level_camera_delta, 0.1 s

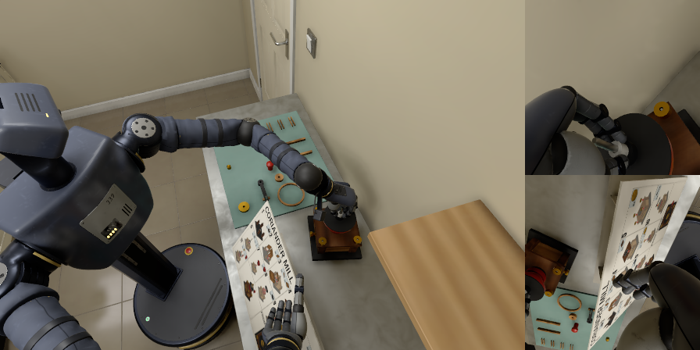R 26 645 146, 17 24 96, -10 97 -23, 96, tips 15 -12 123, 21 106 124, 4 106 125, -13 107 122, -28 104 102. L 185 827 426, 3 100 2, -100 3 -2, 10, tips 15 -34 124, 23 -58 125, 6 -59 125, -10 -42 56, -22 -42 51. Base. Camera 1019, -6 82 57, 100 7 0

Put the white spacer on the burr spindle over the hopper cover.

R500500500t500500500r500500500 L500500500500500500503t500502500i500498500m500498500r500500500l501501501 B500500500
